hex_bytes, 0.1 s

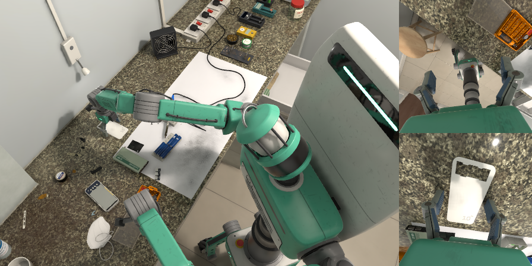R -435 1280 908, 0 100 0, 50 0 86, 82. L -181 1105 360, 0 100 0, -33 0 94, 116. Base. Camera 1522, -2 83 56, 100 2 0

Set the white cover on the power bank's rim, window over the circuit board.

7FE80181A8008008004BF800800800800800800000800800800
